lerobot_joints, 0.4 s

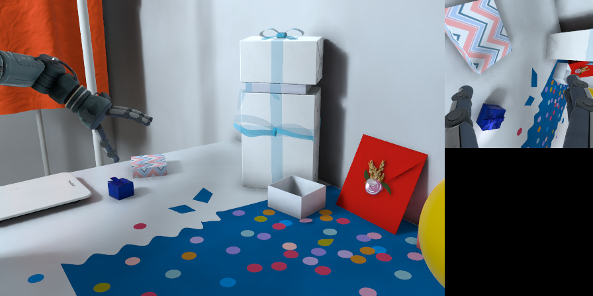R joints -98 58 74 31 -50 65 97, 541 358 102, 65 -37 -67, 50 -46 74, 106, tips 0 -63 122, 10 62 123, -10 62 123. Torso joints 591. Camera 201 -658 424, 47 82 -32, 86 -50 -3
{"j1.pos": -97.9, "j2.pos": 57.5, "j3.pos": 74.1, "j4.pos": 31.0, "j5.pos": -50.5, "j6.pos": 65.5, "j7.pos": 97.1, "grip.pos": 100, "thumb_x.pos": 0.0, "thumb_y.pos": -63.4, "thumb_z.pos": 122.3, "index_x.pos": 9.7, "index_y.pos": 62.4, "index_z.pos": 123.3, "middle_x.pos": -9.7, "middle_y.pos": 62.4, "middle_z.pos": 123.3, "t1.pos": 590.8}

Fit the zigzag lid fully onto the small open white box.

{"j1.pos": -95.1, "j2.pos": 55.4, "j3.pos": 80.7, "j4.pos": 18.7, "j5.pos": -45.4, "j6.pos": 63.8, "j7.pos": 130.7, "grip.pos": 100, "thumb_x.pos": 0.0, "thumb_y.pos": -63.4, "thumb_z.pos": 122.3, "index_x.pos": 9.7, "index_y.pos": 62.3, "index_z.pos": 123.3, "middle_x.pos": -9.7, "middle_y.pos": 62.3, "middle_z.pos": 123.3, "t1.pos": 591.1}
